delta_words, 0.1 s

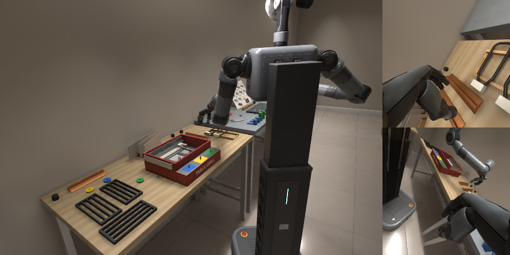R 667 488 1434, -1 100 0, -100 -1 -8, 25, tips 17 26 124, 25 68 124, 6 68 124, -13 41 67. L 67 524 1563, -24 96 -17, 63 2 -78, 55, tips 17 -11 124, 27 -82 125, 6 -82 125, -13 -40 67. Base. Camera 656, -2 33 94, 100 6 0

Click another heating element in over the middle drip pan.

R right 0 close 1t500499500i500500500m500500500r500500500 L right 20 down 9 away 28 ccw 9 open 1t500501500i500500499m500500500r500500500 B500500500
